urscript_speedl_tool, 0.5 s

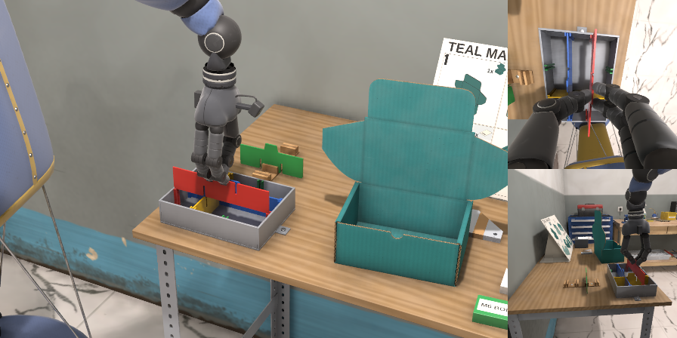R -80 809 1378, -4 100 -7, -46 -8 -89, 0, tips 0 -11 176, 15 9 177, -15 9 178. Camera 924, -1 50 86, 100 2 0

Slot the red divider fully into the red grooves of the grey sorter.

speedl(in_tool([0.004, -0.001, 0.014, 0.00, 0.00, 0.00]), a=5)
rq_move(255)
set_thumb([0.000, 0.000, 0.000])
set_index([0.000, 0.000, 0.000])
set_middle([0.000, 0.000, 0.000])
